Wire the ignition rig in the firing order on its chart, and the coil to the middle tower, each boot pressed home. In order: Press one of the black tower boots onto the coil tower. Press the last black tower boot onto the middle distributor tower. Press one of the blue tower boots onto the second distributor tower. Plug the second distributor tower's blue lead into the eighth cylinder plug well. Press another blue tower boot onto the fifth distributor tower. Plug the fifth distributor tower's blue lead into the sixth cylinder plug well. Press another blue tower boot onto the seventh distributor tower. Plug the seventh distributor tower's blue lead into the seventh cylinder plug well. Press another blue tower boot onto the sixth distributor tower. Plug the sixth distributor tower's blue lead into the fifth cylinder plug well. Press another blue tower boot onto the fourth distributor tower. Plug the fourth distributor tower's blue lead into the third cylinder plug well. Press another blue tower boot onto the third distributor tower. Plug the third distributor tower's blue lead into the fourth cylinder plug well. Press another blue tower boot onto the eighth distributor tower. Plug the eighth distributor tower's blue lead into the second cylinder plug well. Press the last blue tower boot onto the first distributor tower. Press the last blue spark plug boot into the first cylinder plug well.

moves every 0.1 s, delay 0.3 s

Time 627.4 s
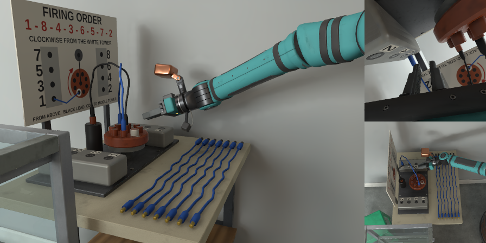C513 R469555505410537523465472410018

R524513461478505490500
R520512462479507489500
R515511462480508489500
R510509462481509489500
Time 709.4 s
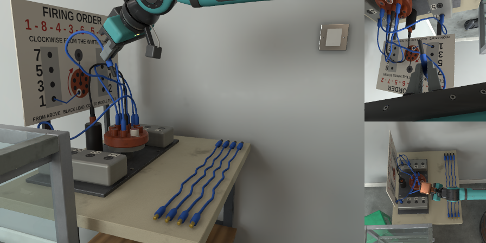C513 R451502433440554560444526421010

R475557513496507510500
R482561515495506509500
R486562516496506508500
R488559516497505507500
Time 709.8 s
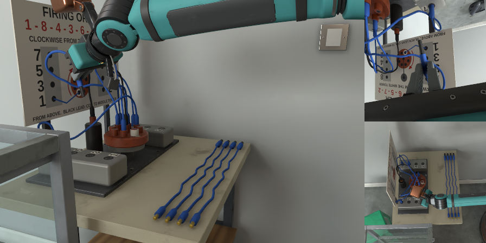C513 R433516437440547564434515427010

R489551515498504506500
R491542513499503505500
R493531510
R495523507
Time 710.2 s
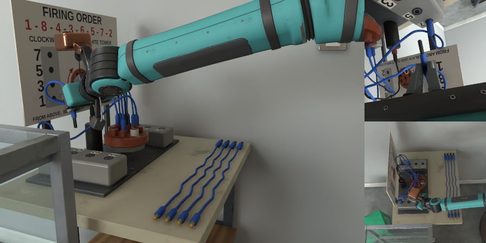C513 R427537443440544566427504431010

R497512504500501501500
hold
hold
hold
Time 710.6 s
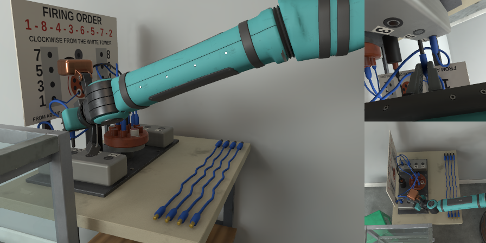C513 R424551447440542568426500433011

hold
R500499499
R500500499
R499501498
R500502498
R500504499
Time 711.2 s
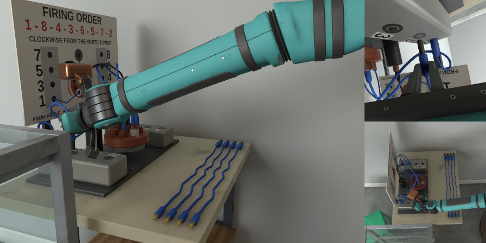C513 R424552448440542568425500434015

R501505499
R500505499
R500503499
R499501500
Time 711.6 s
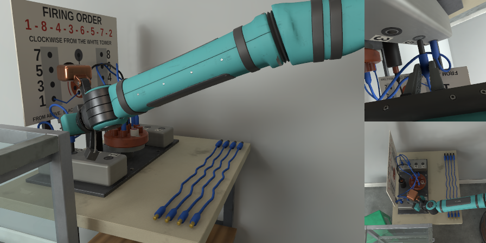C513 R423553447440542568425500434016

R500502499
R501502498
R502503499
R502504500
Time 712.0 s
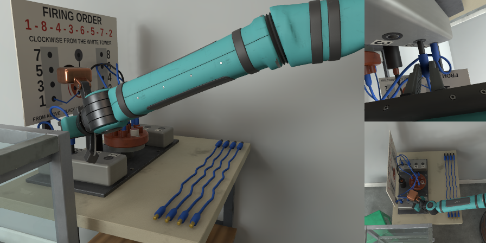C513 R423555447440542568425500434016

R502505500
R500508500
R500506499
R500505499
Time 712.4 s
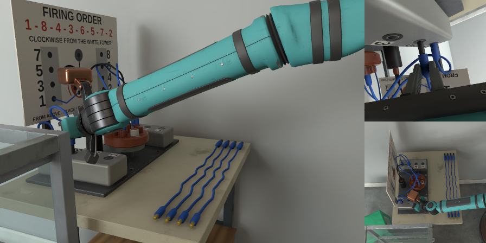C513 R423555447439541568425500434016

R500507499
R500508500
R500507500
R500507500
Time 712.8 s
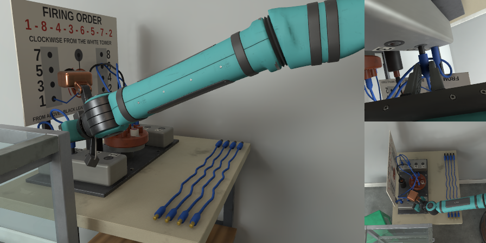C513 R423557447440542568425500434016

R500509500
R500511500
R500512500
R500511500
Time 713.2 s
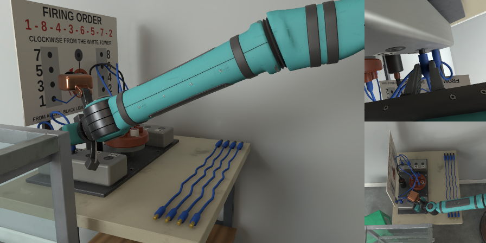C513 R423559447440541568425500434016

R500511500
R500512500
R500514500
R500499500500500500500
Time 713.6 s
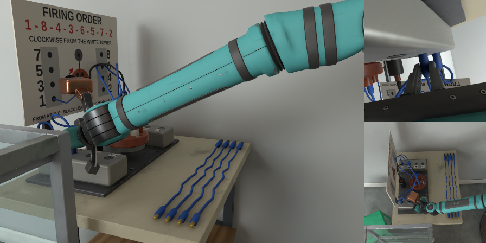C513 R423561447440541568425500434016

R500499500499500499500
hold
hold
hold
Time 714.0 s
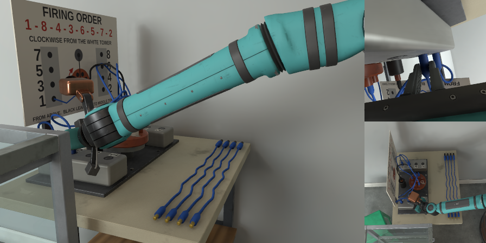C513 R424561447439540569425500434016

hold
R500498500499500499500
R500496500
hold
hold
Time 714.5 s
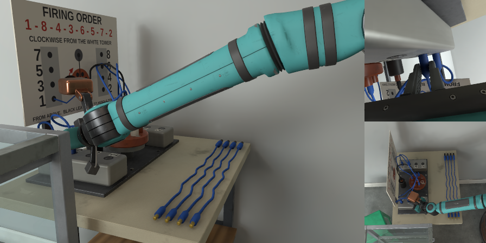C513 R423561447440541568425500434016

hold
R501498499
hold
hold
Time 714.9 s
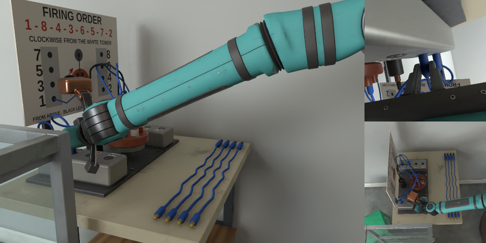C513 R423561447440542568425500434016

hold
R501498499500500500510
R501498499500500500506
hold
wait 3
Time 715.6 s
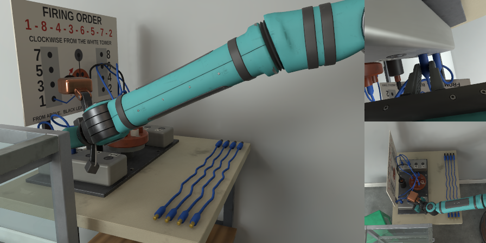C513 R423561447440542568425500434016

hold
R504496496499500500500
R508494492498501500500
R515492486495503500500
R522492481492505500500
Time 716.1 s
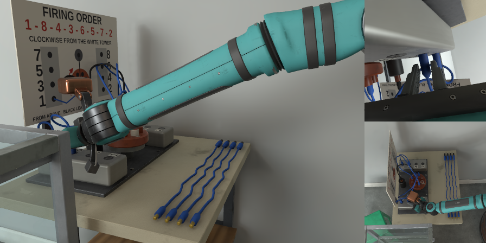C513 R423561447440542568425500434022

R531494476488508500500
R540494473485511500496
R544497472483513499500
R543499473482513498500
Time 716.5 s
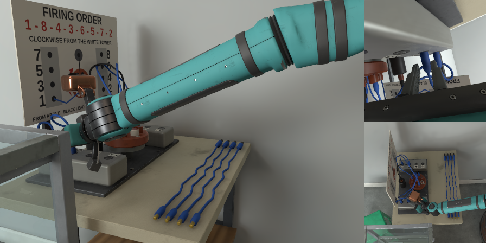C513 R427559444442546567423497436022

R539501475481513498500
R535503476481513497500
R531503477481512496500
R527503478480512496500
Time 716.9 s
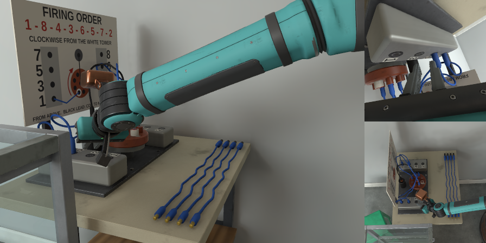C513 R441558435451558565415486449018

R524503479480511496500
R521503480480511496500
R518504481480510495500
R515504482479509496500
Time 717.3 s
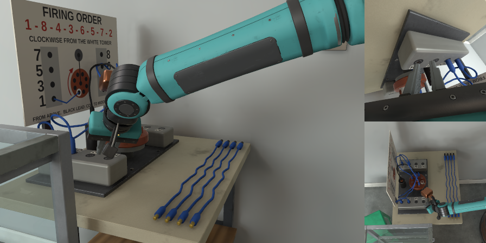C513 R452560427462573557408479466018

R512504485479509496500
R509504487479509496500
R507504490479509496500
R506503492479508497500
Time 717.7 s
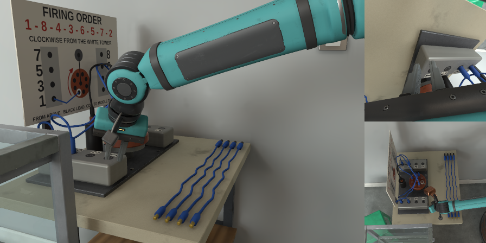C513 R458561420472587541404477483018

R510503492479508498500
R515503490479508498500
R521503486479509497500
R527503483479509497500
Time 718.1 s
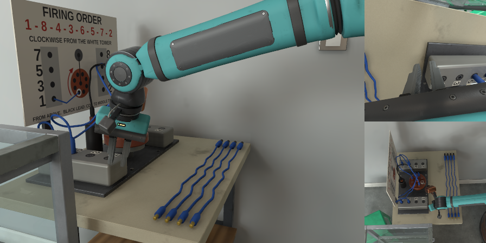C513 R461563416479595521402478499018

R532503480479509497500
R536504478479508497500
R539505476479508496500
R541507475479508496500
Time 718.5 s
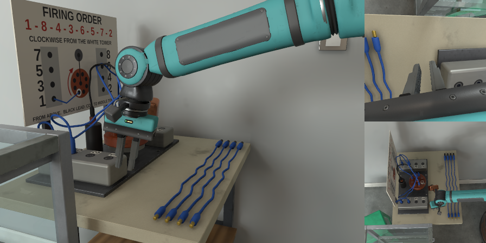C513 R467565412482598498403483514018

R537510477481507496500
R531511480484506497500
R521511486489504497500
R513510492493503498500
